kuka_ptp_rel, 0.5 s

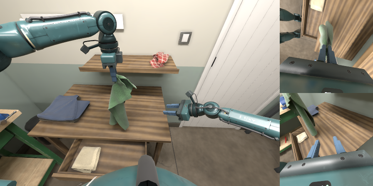R joints 62 57 -87 99 -55 20 -61, 511 -130 987, 40 78 -48, 89 -46 -1, 44. L joints 109 30 -97 83 106 -95 148, 510 139 1186, 0 0 -100, 100 9 0, 7. Torso joints 498. Base. Head 3 40. Camera 114 4 1435, 76 4 -64, 5 -100 0

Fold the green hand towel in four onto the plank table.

L: PTP_REL {A1 -0.35, A2 -0.40, A3 -0.29, A4 -0.70, A5 -0.15, A6 0.34, A7 3.45}
L: GRIP(4.4)
